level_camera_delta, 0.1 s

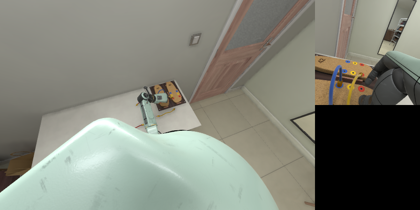R 56 822 539, 20 91 37, 97 -23 4, 14, tips 18 33 148, 20 79 150, 8 52 82, -13 50 74. Base. Head 43 60. Camera 1721, 0 87 50, 100 0 0

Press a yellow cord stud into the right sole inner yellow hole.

R520496503490481483501t500499500i499501500m500500504r500499504 B500500500
